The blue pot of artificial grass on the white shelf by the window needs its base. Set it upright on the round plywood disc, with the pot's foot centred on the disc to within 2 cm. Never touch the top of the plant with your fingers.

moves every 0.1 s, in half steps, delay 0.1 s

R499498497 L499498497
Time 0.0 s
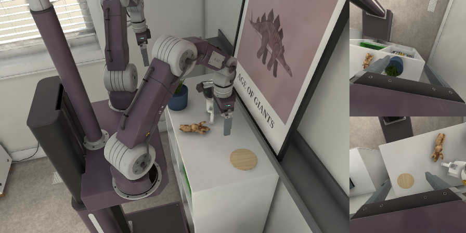C543 R529693441500600500479500598110e491590402 L446677545500600500479500598110e440578490

R498502496496496499500
R500510493487488498500
R500518488475476498500
R500524486466468497500
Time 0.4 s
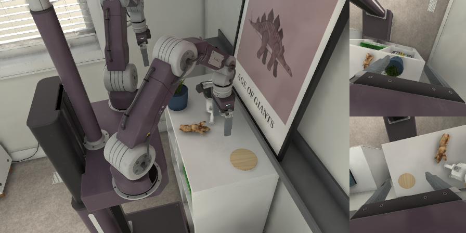C543 R529694440501600493473507596110e492592404 L446677545500600500479500598110e440578490

R501528484461460498500
R503530481456456497500
R505530482456454497500
R507530483456454497500
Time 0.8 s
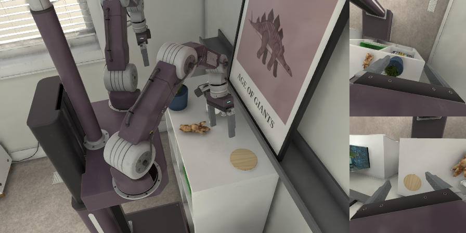C543 R529700437509594466447533578110e492602414 L446677545500600500479500598110e440578490

R508528484458454499500
R508526484457454500500
R510524488457452500500
R512524489460452500500
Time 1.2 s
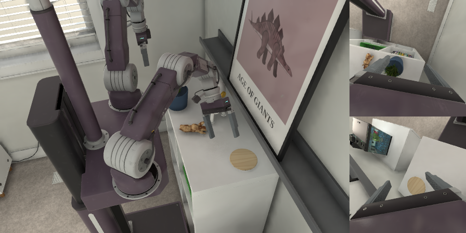C543 R531706434524579444426553542110e490616424 L446677545500600500479500598110e440578489

R512524489460452500500
R514524490460450500486
R516524494461450501500
R516522494463450502500
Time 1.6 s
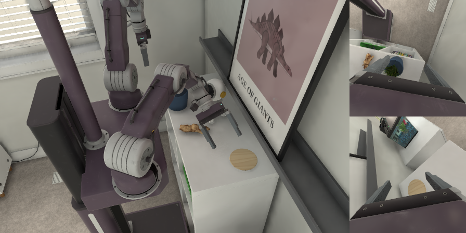C543 R534712433547560435419559496110e485628431 L446677545500600500479500598110e440578489

R518522495462448504500
R518524498463448502500
R520526499465448503500
R521524502466446504500
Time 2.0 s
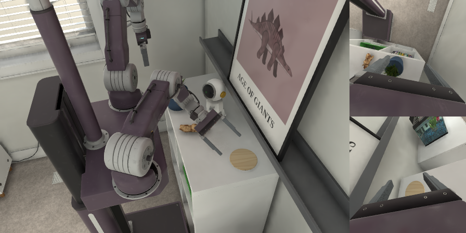C543 R538717432569544442428550452096e480636434 L446677545500600500479500598110e440578489

R522524503466446504500
R522526503468446505500
R524528504471444505500
R524528507471444505500
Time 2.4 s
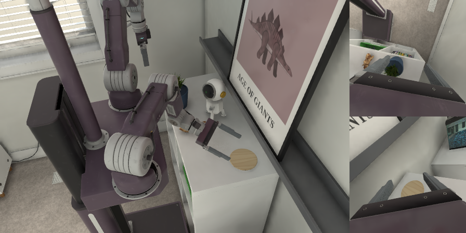C543 R543722433587534464453532417096e477639435 L446677545500600500479500598110e440578489

R524528507472442506500
R524530507474442507500
R524530507476444508500
R524530507478448507500
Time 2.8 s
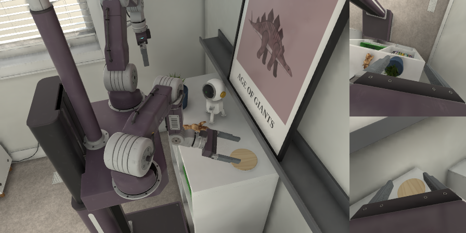C543 R548729435594534495491511401096e481642434 L446677545500600500479500598110e440578489

R520526506484456506500
R514518504489466505500
R508508503495480504500
R503502499
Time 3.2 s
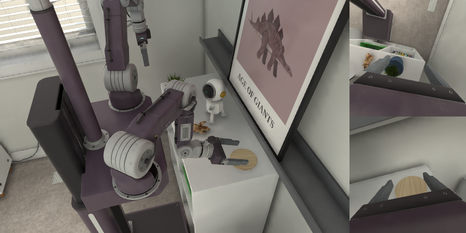C543 R552734437590539518520500402096e492644429 L446677545500600500479500598110e440578490

hold
hold
hold
hold
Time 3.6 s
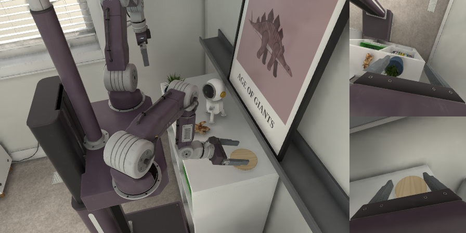C543 R552734437590539519521500402096e493644428 L446677545500600500479500598110e440578490

hold
R502498497
hold
hold
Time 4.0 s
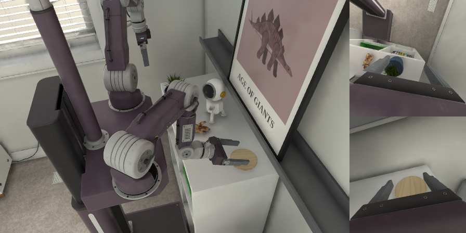C543 R552734437590539519521500402096e494644428 L446677545500600500479500598110e440578490

R504500498
R521506502
R541516508
R552524508
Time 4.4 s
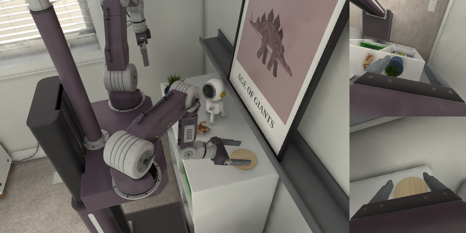C543 R555735437590539519521500402096e495644427 L446677545500600500479500598110e440578490

R552528508
R542526506
R527522506500498500500
R512518500
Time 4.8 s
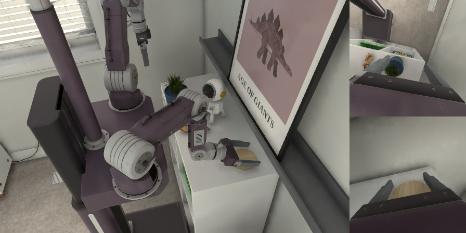C543 R565741439590539519521500402096e501650423 L447677545500600500479500598110e440578490

R501510498
R491506496
R483500496
R479498496
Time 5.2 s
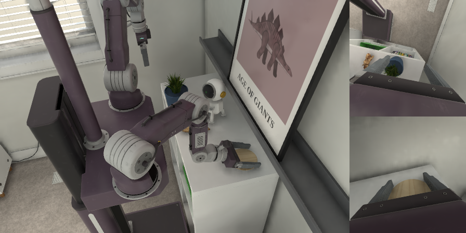C543 R565743439590539520521500402096e501653422 L446677545500600500479500598110e440578490

R477498495
R476500493
R474500492
R477500492
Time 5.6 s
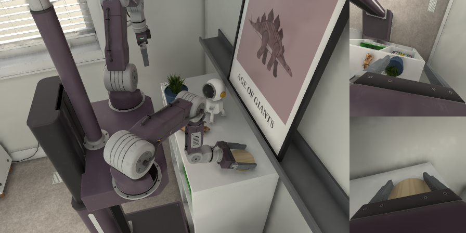C543 R560743438590539520522500402096e499653424 L446677545500600500479500598110e440578490

R480500494
R488500497
R495498497
R501492498
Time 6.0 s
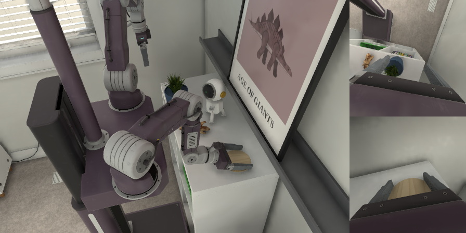C543 R557743438590539520522500402096e496653425 L446677545500600500479500598110e440578490

R501484498
R493472496
R483466493
R484476495
